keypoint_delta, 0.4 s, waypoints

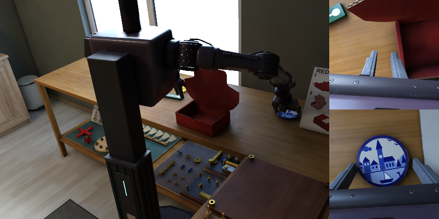R 537 922 1440, 29 89 35, 77 0 -64, 110. L -13 805 1561, 15 96 24, 53 13 -84, 26. Base. Camera 1723, -6 49 87, 99 12 0

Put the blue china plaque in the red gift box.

R497501502500501500500501501 L500501501501499501500499500 B500500500
